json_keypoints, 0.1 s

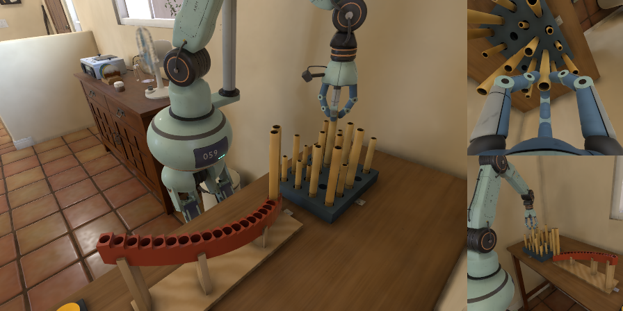R 399 215 212, 0 0 -100, -46 89 0, 16, tips 0 -18 146, 14 8 145, -13 8 145. Base. Camera 780 -421 520, -69 50 -52, 62 79 -7
{"arm": {"points": [398.7, 215.3, 331.8, 406.9, 198.7, 211.8, 390.2, 231.1, 211.7], "thumb": [0.0, -17.5, 145.7], "index": [13.5, 7.8, 144.8], "middle": [-13.5, 7.8, 145.2]}, "base": [0.0, 0.0, 0.000]}

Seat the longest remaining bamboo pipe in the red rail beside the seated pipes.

{"arm": {"points": [398.8, 215.3, 331.7, 403.2, 206.1, 211.7, 394.1, 223.9, 211.7], "thumb": [0.0, -3.5, 139.7], "index": [-3.5, -2.2, 135.8], "middle": [3.5, -2.2, 136.2]}, "base": [-0.2, -0.3, 0.000]}
